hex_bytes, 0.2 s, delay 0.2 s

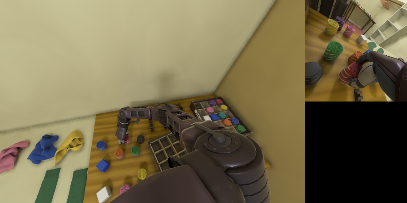R -181 688 232, 0 100 0, -35 0 -94, 37, tips 13 14 105, 20 63 105, 5 64 105, -8 34 53, -17 33 48. Base. Camera 1586, 0 78 63, 100 0 0

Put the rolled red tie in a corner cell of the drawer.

9B27B27757F380187E944800800800800800800800800800800800800800800800800800800
